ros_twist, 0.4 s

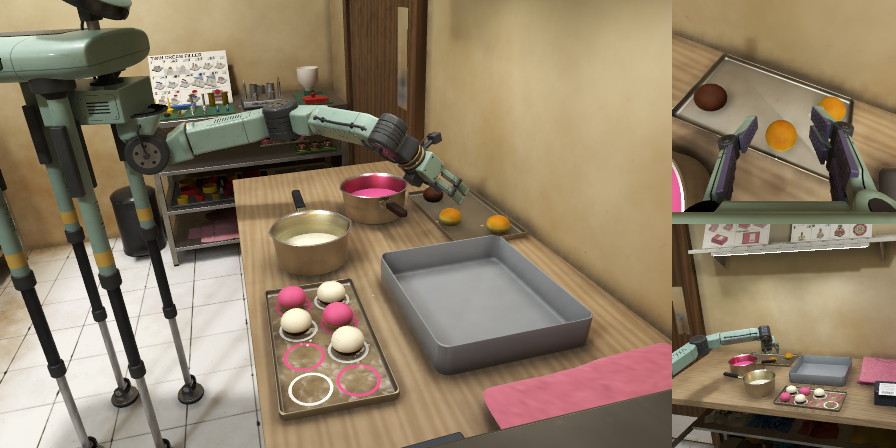R 995 -115 92, 62 35 -70, 57 -81 10, 67. Base. Camera 780 -1249 556, -5 90 -43, 100 3 -5

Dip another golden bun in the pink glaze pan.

twist: {linear: {x: 0.019, y: 0.010, z: -0.088}, angular: {x: 0.00, y: -0.02, z: -0.12}}
gripper: {position: 0.067}
cmd_vel: {linear: {x: 0.000, y: 0.000}, angular: {z: 0.000}}
